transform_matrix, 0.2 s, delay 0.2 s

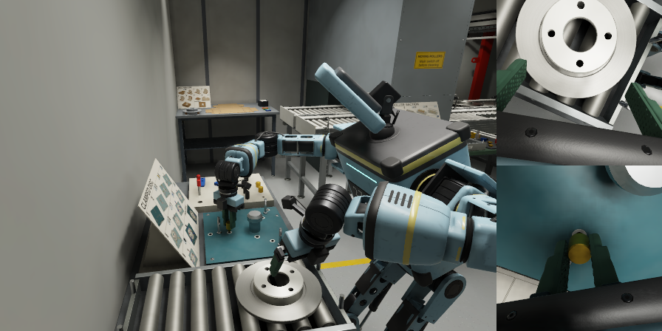R 552 -189 32, 0 0 -100, -61 79 0, 23. L 461 251 168, 9 -45 -89, -98 -20 0, 110. Base. Camera 692 805 622, -20 -92 -34, -98 21 -1
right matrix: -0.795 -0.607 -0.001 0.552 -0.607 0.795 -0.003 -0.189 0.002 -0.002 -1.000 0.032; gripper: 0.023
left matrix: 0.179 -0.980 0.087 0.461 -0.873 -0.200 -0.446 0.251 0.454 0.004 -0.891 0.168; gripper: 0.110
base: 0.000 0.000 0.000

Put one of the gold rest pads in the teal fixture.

right matrix: -0.795 -0.607 -0.001 0.553 -0.607 0.795 -0.006 -0.189 0.005 -0.004 -1.000 0.013; gripper: 0.010
left matrix: 0.179 -0.980 0.088 0.461 -0.873 -0.200 -0.446 0.251 0.454 0.003 -0.891 0.169
